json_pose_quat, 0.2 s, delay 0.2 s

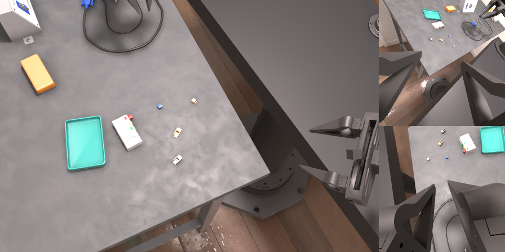R 364 -269 945, 9 65 -75, 99 -11 2, 22. L 268 202 1000, 46 -68 -57, -75 -64 16, 66. Camera 603 287 1623, -25 -34 -91, -86 50 5
{"right": {"position": [0.364, -0.269, 0.945], "rotation": [0.229, -0.695, -0.626, -0.268], "gripper": 0.022}, "left": {"position": [0.268, 0.202, 1.000], "rotation": [0.258, 0.819, -0.336, 0.387], "gripper": 0.066}}

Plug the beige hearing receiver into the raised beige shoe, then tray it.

{"right": {"position": [0.351, -0.192, 0.906], "rotation": [0.202, -0.653, -0.700, -0.208]}, "left": {"rotation": [0.257, 0.819, -0.336, 0.386]}}
